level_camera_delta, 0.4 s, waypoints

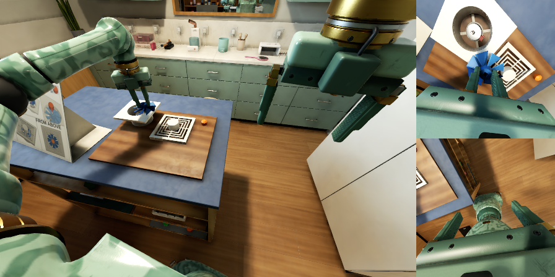R 154 154 178, 0 100 0, 94 0 -35, 110. L -255 300 475, 2 100 -1, 97 -2 25, 25. Base. Camera 1262, 0 73 69, 100 0 0

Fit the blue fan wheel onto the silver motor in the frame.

R500500500 L441507552502509501475 B500500500
